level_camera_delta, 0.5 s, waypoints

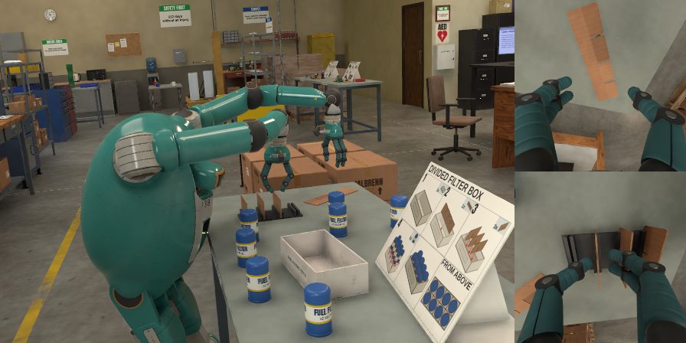R 35 469 1751, -8 100 -1, -98 -8 -19, 23, tips 0 -20 145, 12 19 146, -12 19 146. L 260 435 1971, -1 100 2, -39 -3 92, 81, tips 0 50 146, 12 -48 147, -12 -48 147. Base. Camera 576, -2 23 97, 100 7 0

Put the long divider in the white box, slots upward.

R500500500500500500499t500500500i500500500m500500500 L509588507497462498501t500500500i500499500m500500500
